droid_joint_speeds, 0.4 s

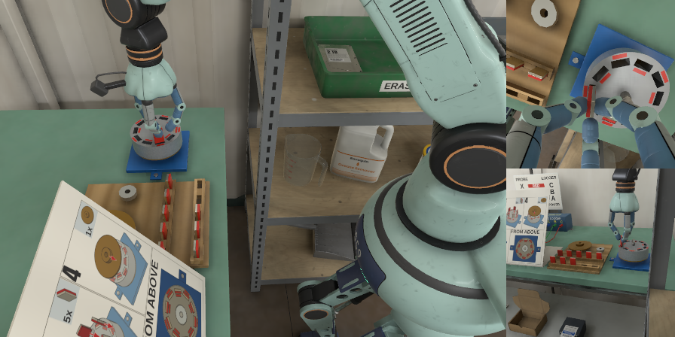R joints 26 28 92 7 54 67, 463 -223 97, -1 4 -100, -13 -99 -4, 11, tips 0 -11 147, 9 6 147, -17 9 146. Torso joints 269. Base. Camera 336 367 584, -8 -69 -72, -100 8 4

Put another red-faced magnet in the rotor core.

[0.00, 0.03, 0.01, 0.00, -0.03, 0.00, 1.00, 0.000, 0.000, 0.000, 0.000, 0.000, 0.000, 0.000, 0.000, 0.000, 0.000, 0.000, 0.000, 0.000]
